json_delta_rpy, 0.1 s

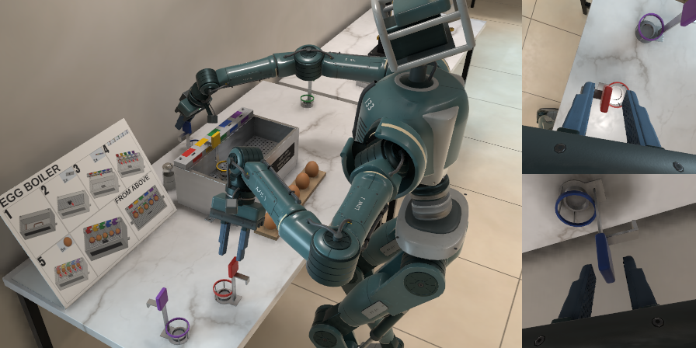R 726 -67 121, 53 -11 -84, 21 98 1, 32. L 314 446 164, 1 39 -92, 100 -5 0, 32. Base. Camera -84 1220 1005, 31 -75 -59, -92 -38 -1

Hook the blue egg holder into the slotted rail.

{"right": {"position": {"x": -0.3, "y": 0.3, "z": -3.4}}}
